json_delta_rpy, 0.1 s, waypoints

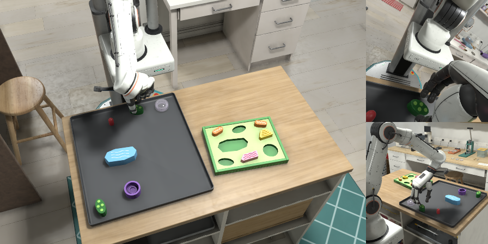R 400 -61 927, 0 -1 -100, -92 39 0, 39, tips 21 36 177, 34 97 178, 9 96 178, -14 57 94, -30 56 85. Base. Camera 1370 -208 2040, -58 21 -79, 33 94 0

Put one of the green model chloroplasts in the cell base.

{"arm": {"position": {"x": -4.6, "y": 1.9, "z": -12.2}, "rotation": {"roll": 0.2, "pitch": -0.1, "yaw": -0.1}, "thumb": {"thumb_x": -0.1, "thumb_y": 0.5, "thumb_z": 0.0}, "index": {"index_x": 0.0, "index_y": -0.4, "index_z": 0.0}, "ring": {"ring_x": -0.1, "ring_y": 0.1, "ring_z": -0.1}, "little": {"little_x": 0.5, "little_y": -0.1, "little_z": -0.2}}, "base": {"forward": -0.1, "left": -0.1, "turn_left": 0.0}}
